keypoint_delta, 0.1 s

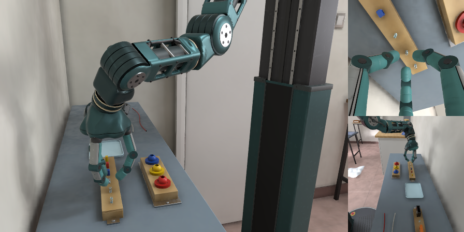R -135 282 529, -1 100 0, 72 0 -70, 25, tips 0 -21 152, 18 11 153, -18 10 153. Camera 347, 0 28 96, 100 -1 0

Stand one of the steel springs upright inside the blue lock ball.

R500501500503500497497500503t500503500i497498500m503498500
